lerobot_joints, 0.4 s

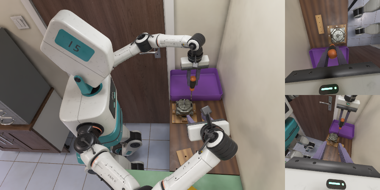R joints 90 50 -57 76 -54 94 -52, 505 -183 324, -1 77 -64, 100 0 0, 50. L joints 108 10 -90 52 -78 104 -53, 566 90 238, -1 0 -100, -99 11 1, 30. Torso joints 279. Base. Camera 347 -581 970, -6 66 -75, 99 -8 -15
{"right_j1.pos": 89.8, "right_j2.pos": 49.9, "right_j3.pos": -57.2, "right_j4.pos": 76.0, "right_j5.pos": -53.5, "right_j6.pos": 94.2, "right_j7.pos": -51.6, "right_grip.pos": 39, "left_j1.pos": 108.2, "left_j2.pos": 9.8, "left_j3.pos": -89.6, "left_j4.pos": 51.6, "left_j5.pos": -77.8, "left_j6.pos": 104.2, "left_j7.pos": -53.1, "left_grip.pos": 23, "t1.pos": 279.5, "forward.pos": 0.0, "left.pos": 0.0, "turn_left.pos": 0.0}

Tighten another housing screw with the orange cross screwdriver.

{"right_j1.pos": 89.8, "right_j2.pos": 49.8, "right_j3.pos": -57.2, "right_j4.pos": 75.9, "right_j5.pos": -53.5, "right_j6.pos": 94.3, "right_j7.pos": -51.5, "right_grip.pos": 39, "left_j1.pos": 110.2, "left_j2.pos": 11.0, "left_j3.pos": -93.6, "left_j4.pos": 53.9, "left_j5.pos": -73.9, "left_j6.pos": 101.8, "left_j7.pos": -1.4, "left_grip.pos": 0, "t1.pos": 279.1, "forward.pos": -0.2, "left.pos": 0.0, "turn_left.pos": 0.0}
